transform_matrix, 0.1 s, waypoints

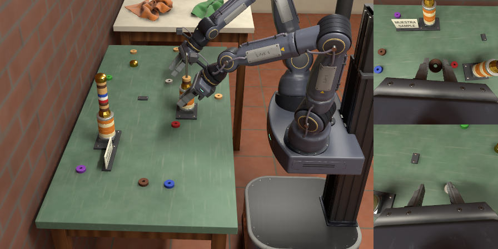R 562 -184 839, 64 16 -76, 23 -97 -1, 51. L 504 206 932, 68 -11 -73, -14 -99 1, 30. Base. Camera 429 1582 1760, 4 -83 -56, -100 -4 0
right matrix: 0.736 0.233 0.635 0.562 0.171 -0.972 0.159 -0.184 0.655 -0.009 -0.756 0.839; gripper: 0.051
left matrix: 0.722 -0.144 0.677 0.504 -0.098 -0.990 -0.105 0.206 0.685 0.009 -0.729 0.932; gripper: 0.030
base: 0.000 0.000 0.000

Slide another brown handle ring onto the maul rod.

right matrix: 0.740 0.176 0.649 0.584 0.130 -0.984 0.118 -0.220 0.660 -0.003 -0.752 0.822
left matrix: 0.697 -0.248 0.673 0.498 -0.175 -0.969 -0.176 0.143 0.696 0.005 -0.718 0.977; gripper: 0.001
base: 0.000 -0.001 0.000
